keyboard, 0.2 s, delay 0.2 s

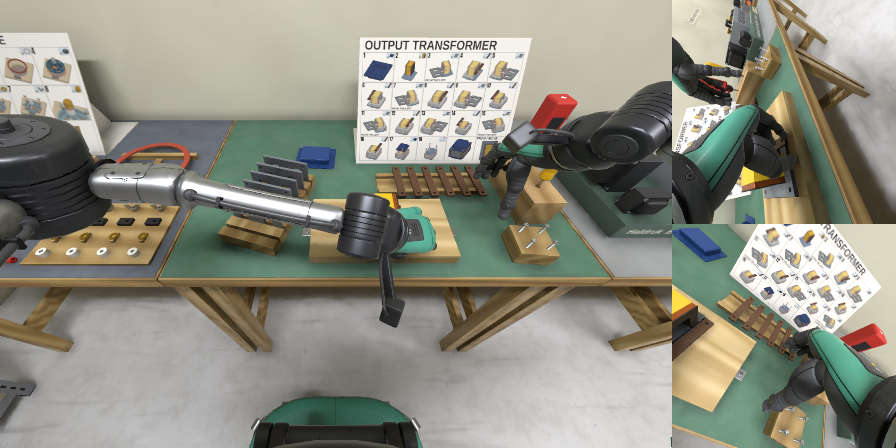R 295 325 347, 0 100 1, -2 -1 100, 90, tips 15 -6 125, 21 99 125, 4 99 126, -12 100 122, -27 97 106. L 120 403 268, -8 90 42, -98 1 -20, 16, tips 15 -26 124, 15 -68 126, 6 -44 74, -10 -40 66, -22 -39 59. Base. Head 0 42. Camera 447, 0 77 63, 100 0 0

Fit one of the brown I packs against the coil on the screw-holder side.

L> w1 x1
